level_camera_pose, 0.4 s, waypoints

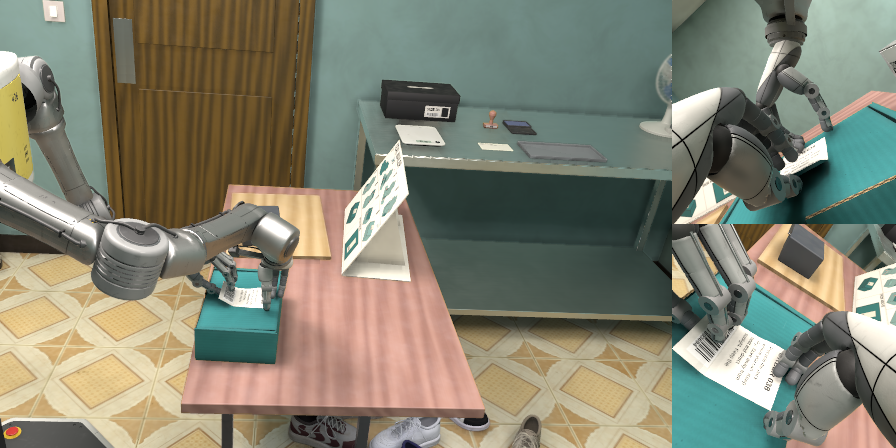R -90 820 1222, -4 100 -6, 3 7 100, 37, tips 14 23 134, 25 76 135, 7 76 134, -11 79 131. L -190 811 1242, 63 77 4, -77 63 -8, 14, tips 16 -34 134, 25 -64 136, 6 -64 135, -12 -65 131. Base. Camera 922, 4 45 89, 100 -8 0
R477705556496600494503507600037t500500500i500500500m500500500r500500500 L453703560563577504423563492014t500500500i500500500m500500500r500500500 B500500500

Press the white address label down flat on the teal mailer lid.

R478707555496600492504509600046t500500501i499508502m499510504 L452702560563578503423563492015t500501499i500501499m500499500
